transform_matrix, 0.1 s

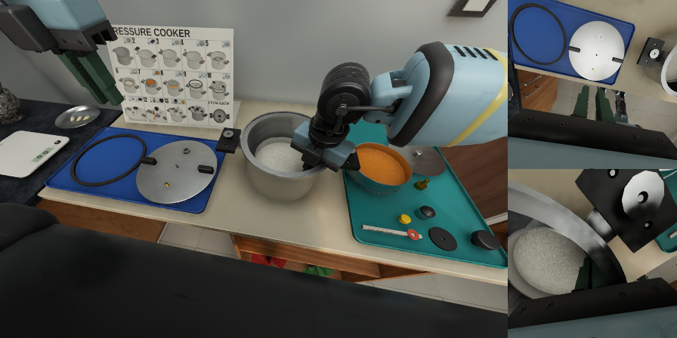R 449 -78 73, 1 0 -100, -51 -86 -1, 3. L 396 297 270, 0 0 -100, 0 -100 0, 14. Base. Camera 178 13 422, 59 11 -80, 18 -98 0
right matrix: 0.863 -0.505 0.009 0.449 -0.505 -0.863 0.004 -0.078 0.006 -0.008 -1.000 0.073; gripper: 0.003
left matrix: 1.000 0.002 -0.004 0.396 0.002 -1.000 0.002 0.297 -0.004 -0.002 -1.000 0.270; gripper: 0.014
base: 0.000 0.000 0.000

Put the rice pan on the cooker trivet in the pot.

right matrix: 0.863 -0.505 0.014 0.451 -0.505 -0.863 0.012 -0.078 0.006 -0.017 -1.000 0.072; gripper: 0.000
left matrix: 1.000 0.002 -0.003 0.396 0.002 -1.000 0.003 0.296 -0.003 -0.003 -1.000 0.270
